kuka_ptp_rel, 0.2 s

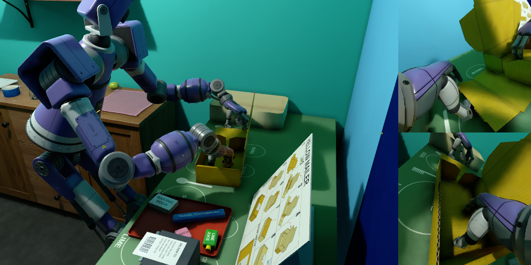R joints 64 23 -53 94 49 -62 -12, 498 14 777, 1 1 -100, 49 87 1, 70, tips 15 3 124, 23 87 125, 6 90 125, -10 41 65. L joints 33 35 9 87 75 -62 -31, 515 319 795, 12 -38 -92, -92 31 -24, 34, tips 14 -13 109, 15 -80 111, 6 -43 74, -10 -40 66. Torso joints 413. Base. Camera 679 -955 1461, -23 85 -47, 97 25 -2

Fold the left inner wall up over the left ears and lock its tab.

R: GRIP(68.4)
L: PTP_REL {A1 2.20, A2 0.26, A3 -0.20, A4 -2.81, A5 6.47, A6 -3.93, A7 -7.95}
L: GRIP(34.2)
